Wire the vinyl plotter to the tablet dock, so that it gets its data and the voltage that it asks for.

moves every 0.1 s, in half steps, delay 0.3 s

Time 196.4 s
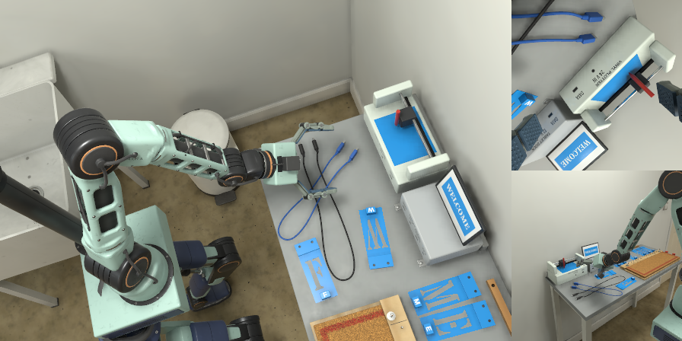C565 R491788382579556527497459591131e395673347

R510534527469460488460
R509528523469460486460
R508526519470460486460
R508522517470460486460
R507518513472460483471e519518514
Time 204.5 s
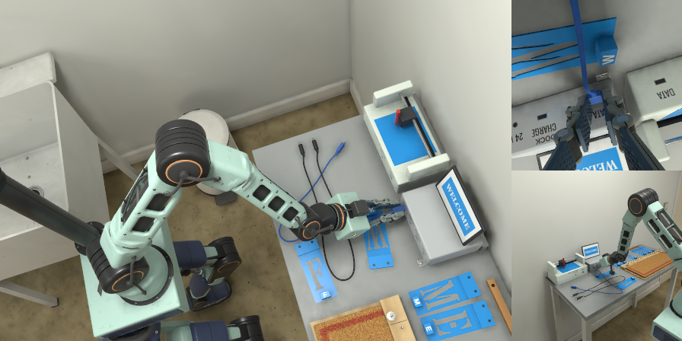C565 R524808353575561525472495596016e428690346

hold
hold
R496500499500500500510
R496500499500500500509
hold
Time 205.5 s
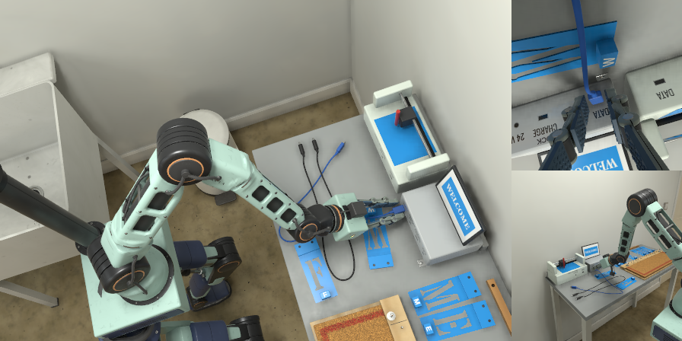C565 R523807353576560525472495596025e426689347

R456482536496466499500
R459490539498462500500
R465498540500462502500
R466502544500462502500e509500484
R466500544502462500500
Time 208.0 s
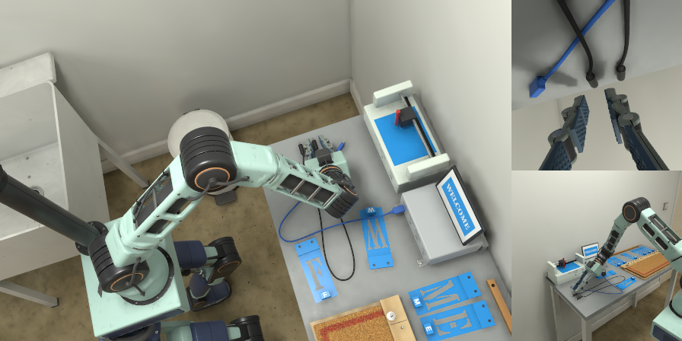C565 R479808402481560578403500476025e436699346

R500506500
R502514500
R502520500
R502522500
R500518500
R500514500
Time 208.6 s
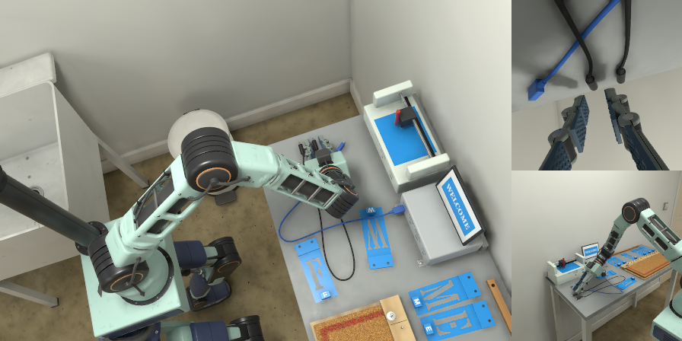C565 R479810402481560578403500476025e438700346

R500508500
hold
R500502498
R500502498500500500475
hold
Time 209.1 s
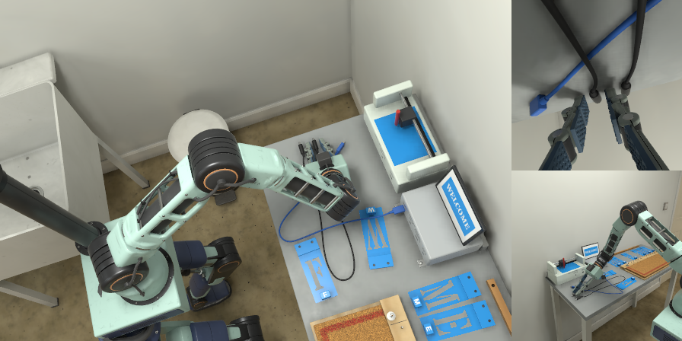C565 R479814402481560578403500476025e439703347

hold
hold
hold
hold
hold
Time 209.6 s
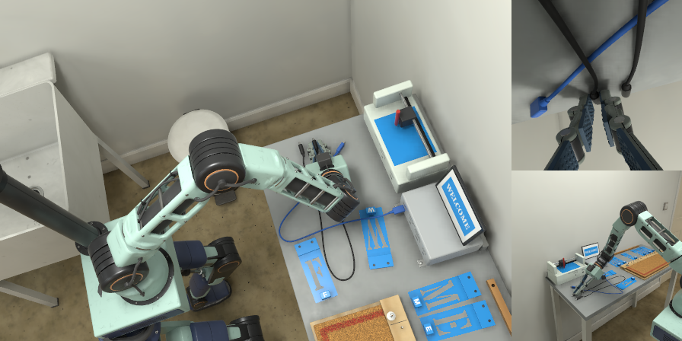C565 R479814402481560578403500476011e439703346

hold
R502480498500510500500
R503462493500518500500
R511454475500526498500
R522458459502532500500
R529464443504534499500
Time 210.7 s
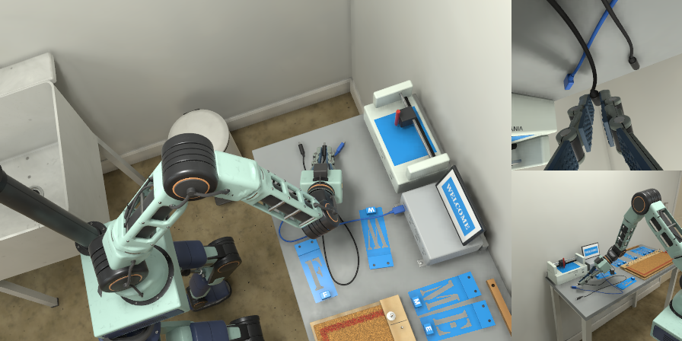C565 R486802388510558581401501512011e429688336

R538496427500536498500
R538496425500536500500e492490489
R538498425500536500500
R538500427500538498500
R540502424500538498500
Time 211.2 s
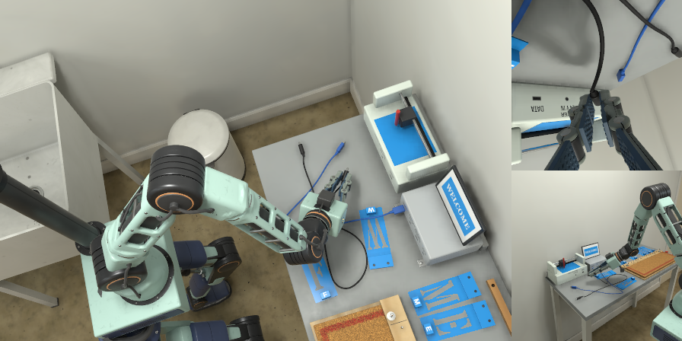C565 R497799367538557573411502545011e427684330

R538504427500536500500
R540506426500536500500
R540508428500538500500
R541510430498538500500
R542514434498536502500
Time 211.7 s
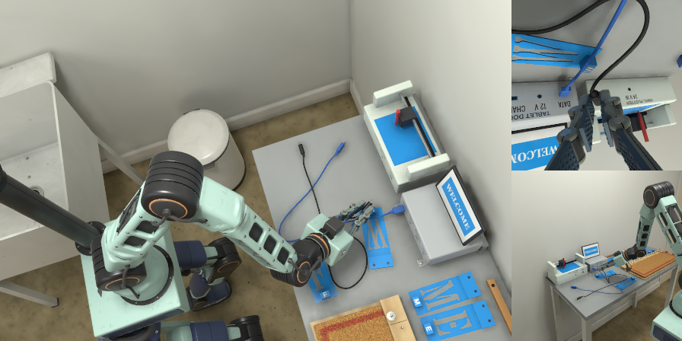C565 R508800347561557556432502573011e427684327

R543524440499536504500e518520519
R542534446499534504500
R537536462499528504500
R529530472499522504500
R516516487500512502500
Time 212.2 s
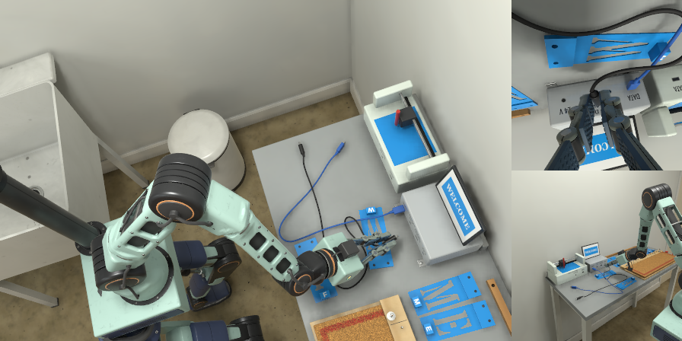C565 R519804329575558532460501592011e431688330

hold
hold
hold
R506498501498500509500
R514492499495500515500
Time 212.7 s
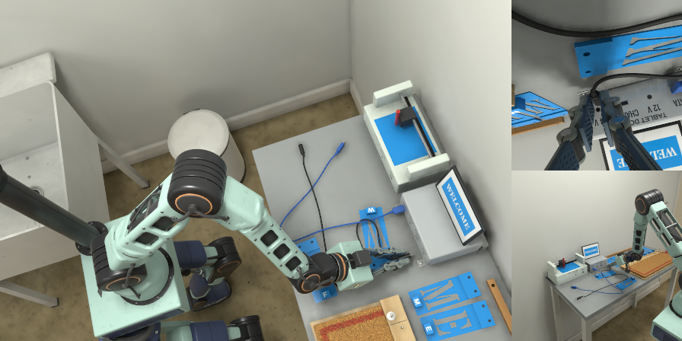C565 R524810324577560522473500596011e434691332

R516490497495500515500
R513492495497500513500
hold
R504498497
R500500500
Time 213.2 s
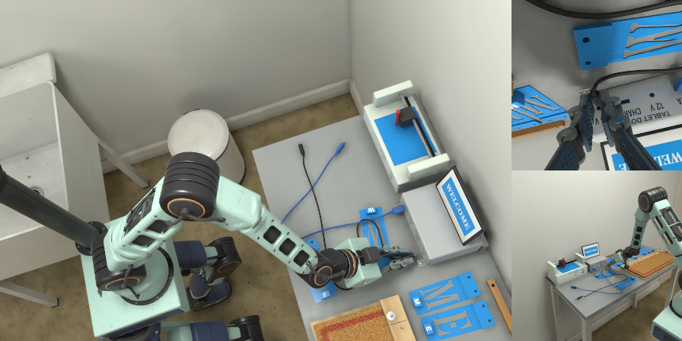C565 R527808323570569520473500596011e432688328

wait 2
R504500501
R511500502
R513500503
R511500504
R511498504
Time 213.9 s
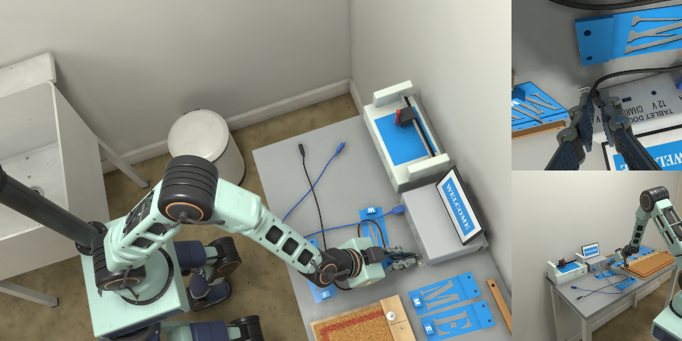C565 R528808323570569520473500596011e432688328

R511498504
R511498502
R509498502
hold
hold
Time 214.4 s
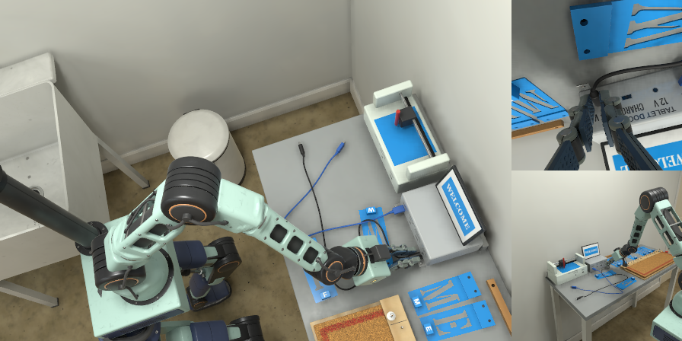C565 R531808324569570520473500596011e433689327

R511498504
R515498505
R517496505
R520496506
R524498505
R526498507
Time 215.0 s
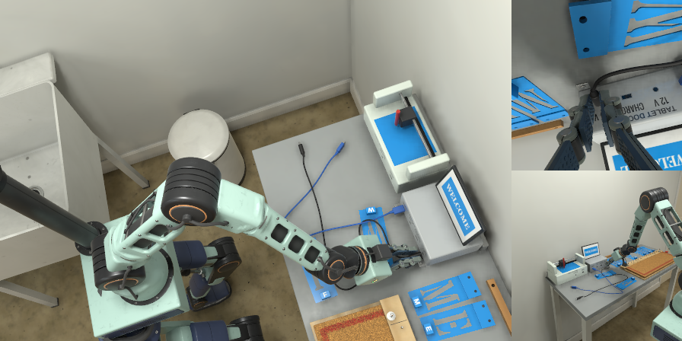C565 R531808324569570519473500596011e433689327

hold
hold
R507498503
R498500498
R496500499
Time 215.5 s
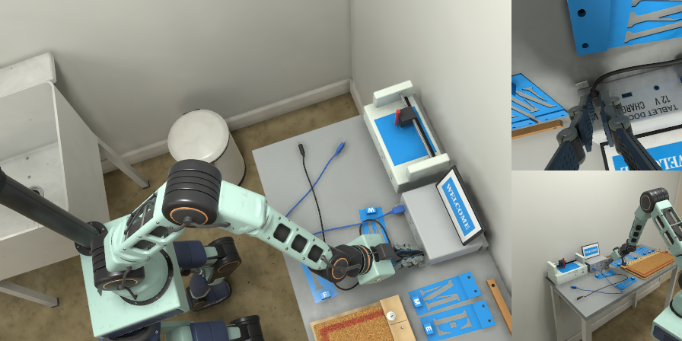C565 R533808324568571519473500596011e433689327

R496500499
hold
hold
R496500499500500500514
hold
hold
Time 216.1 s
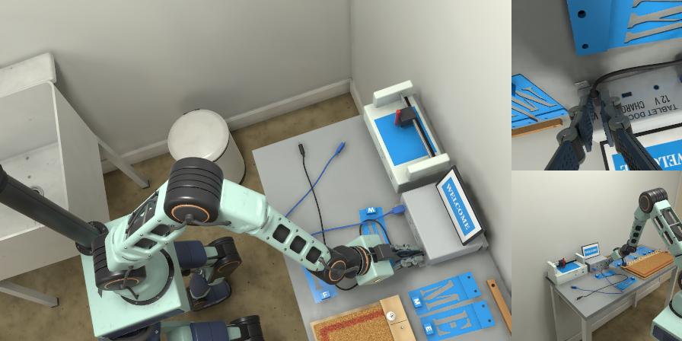C565 R532808324570569520473500596011e433689327

hold
R492490500502498498500
R478472501502492491500
R465462517501484487493
R454468546499478486500
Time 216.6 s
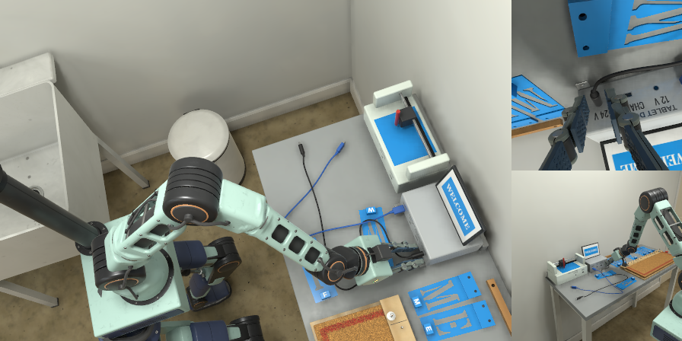C565 R532808324570569520473500596025e433689327

R450480574495476487500
R449492588494478489500e473488538
R450500596492478491500e476492544
R454500595493478493500e477492539
R456500595493478493500
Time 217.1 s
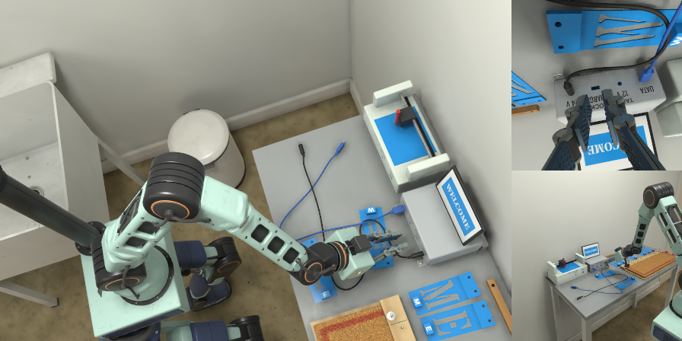C565 R520800336573561532457505590018e425683331

R455502597493478493500
R455502597493480493500
R454502595493480493500
R454504595493478493500
R457508597493478493500
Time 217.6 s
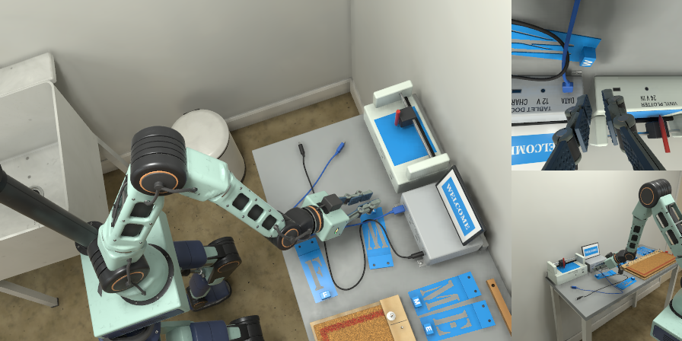C565 R507800363570558542440516578018e418681342

R458516592493480493500
R458526592495480495500e489520553
R464530583497482496500
R473526565497486496500
R482516541498492498500
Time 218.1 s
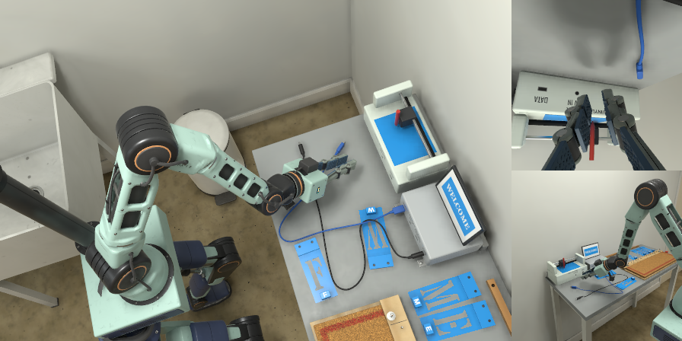C565 R495803389564557551427525564018e413684354

R491508516
hold
hold
R500510500
R500518500
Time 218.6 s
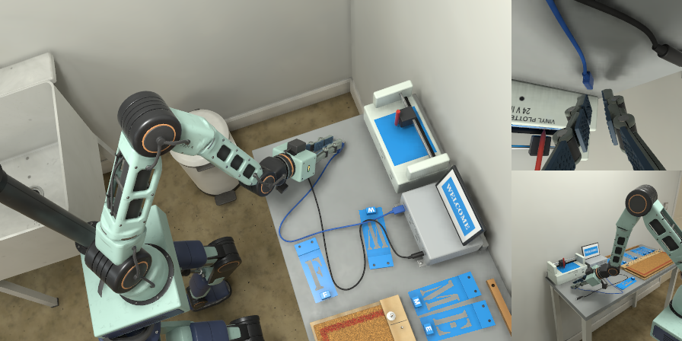C565 R489808401561557555423528557018e412687360

R500518500
R500510500
R502504500497500495500
R502504500492500489500
R505506497487500484500
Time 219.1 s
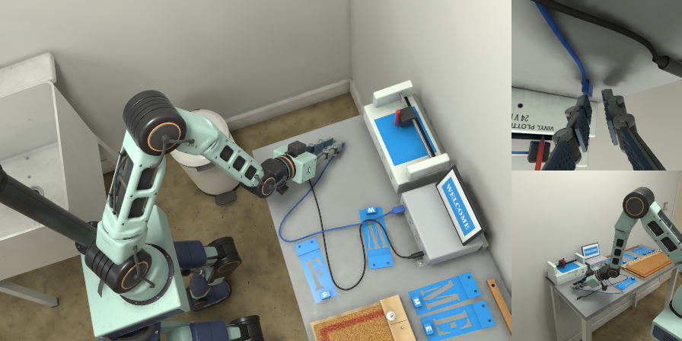C565 R489811401561557555423528557018e414689362

R509508494483500479500
R509510494483500479500
R509512494489500486500
R511512492501500506500
R509508494515500523500
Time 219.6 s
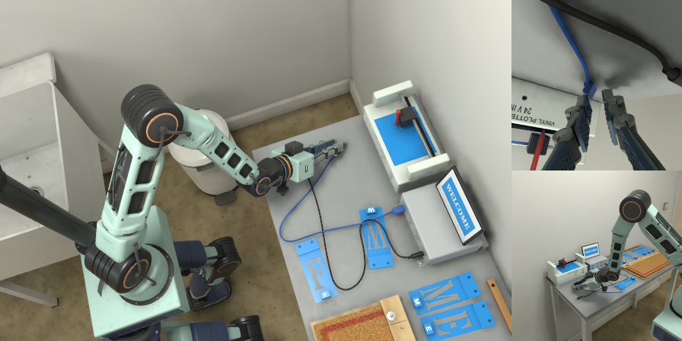C565 R491811401569553549428544553018e410693370

R511504494520500529500
R511504494520500529500
R509504494520500529500
R509506494520500529500
R507506494520500527500
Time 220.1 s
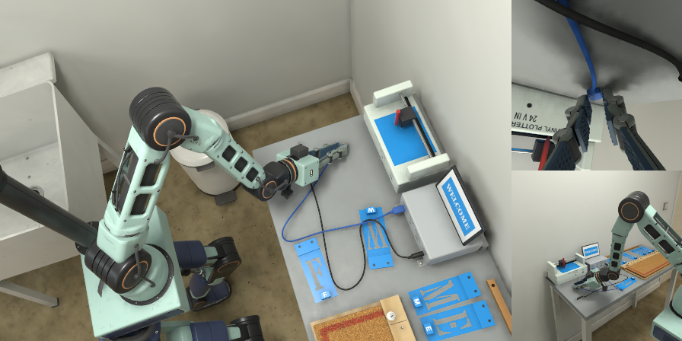C565 R493813399562557554423530556018e418691361

R505506495517500523500
R503504495511500514500
R502502498
hold
R500502500498500500482
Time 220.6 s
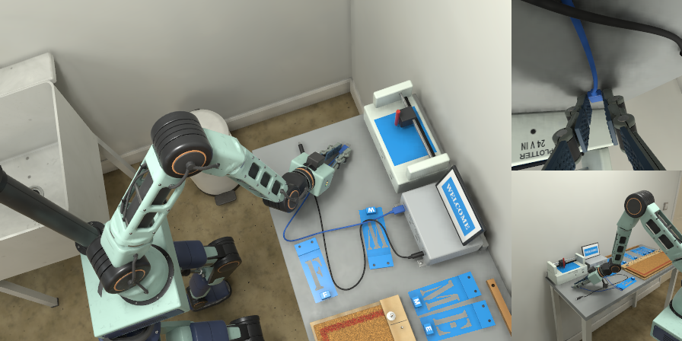C565 R495814397548560564419501559018e428692349

hold
hold
hold
hold
hold
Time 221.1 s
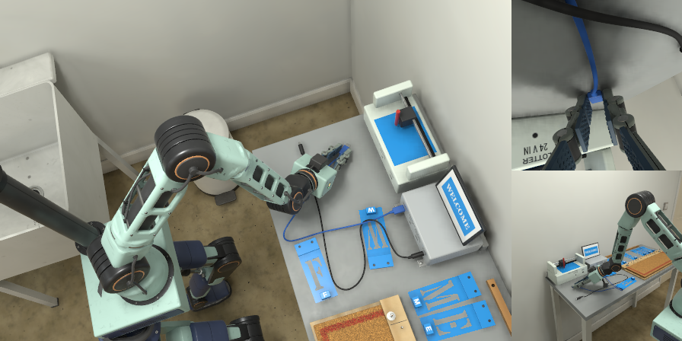C565 R495814397548560565419500559017e428692349

hold
hold
R502478498500504500500
R503458493500512500500
R510454480502522498500
R521466463503530495500e465478507
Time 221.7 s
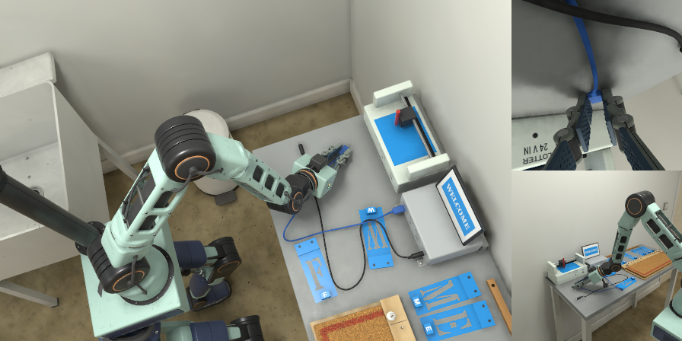C565 R495813397548560564420500560016e427690348

R525478454504532497500e472486512
R524486450502536498500e476490513
R524494448500536498500e481494518
R524502450498536500500
R529512453498536500500
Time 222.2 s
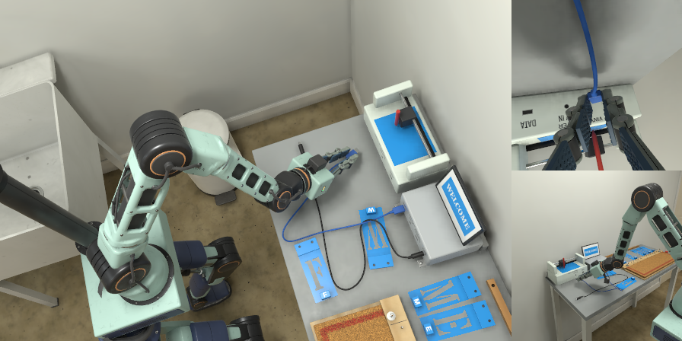C565 R500804387565557550439500579016e418684349

R534518458498534502500
R535520464498528502500
R531518473498522502500
R518512488
hold
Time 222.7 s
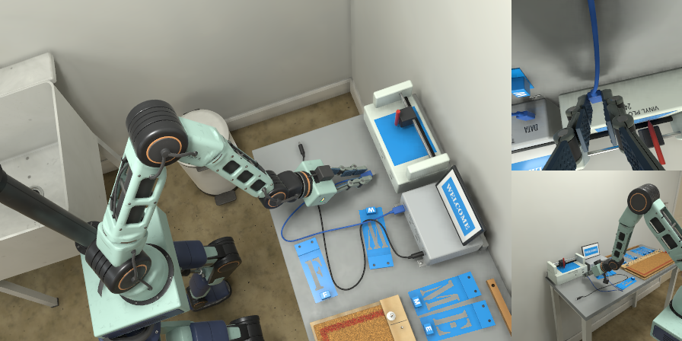C565 R509807375576559527467500594016e417687356

hold
hold
R510494500
R520490500
R521492502502500502500
R517498505
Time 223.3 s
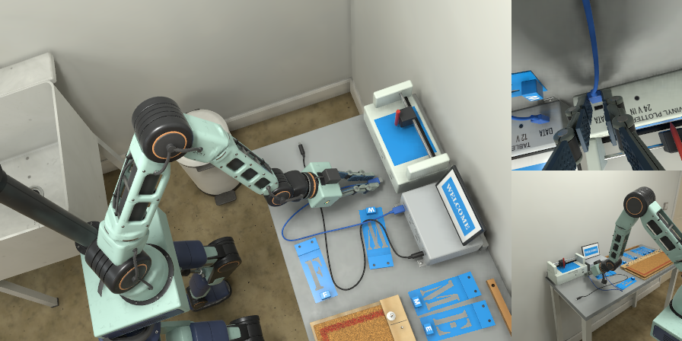C565 R511809373577560523471500596016e418689357

R513500503
R511500504
R509500504
R509500502
hold
